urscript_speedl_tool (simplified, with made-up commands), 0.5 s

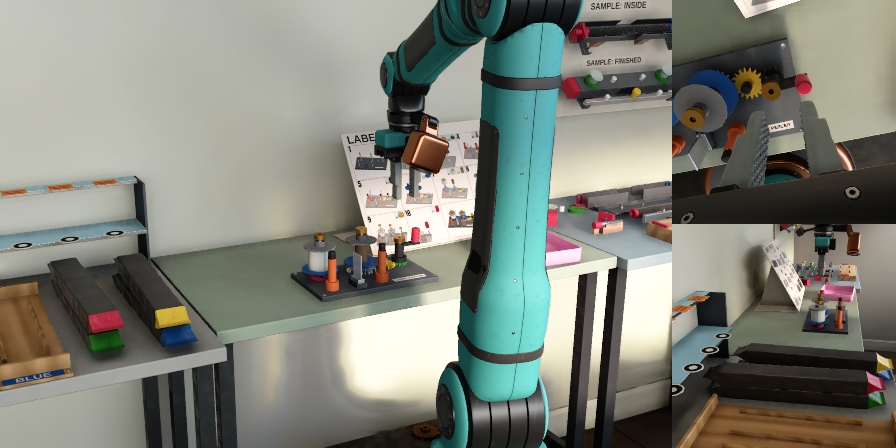R 130 416 1622, 1 100 1, 90 -1 43, 26. Camera 568, 0 28 96, 100 1 0

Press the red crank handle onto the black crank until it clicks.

speedl(in_tool([0.010, -0.032, -0.069, 0.02, 0.00, 0.00]), a=5)
rq_move(194)
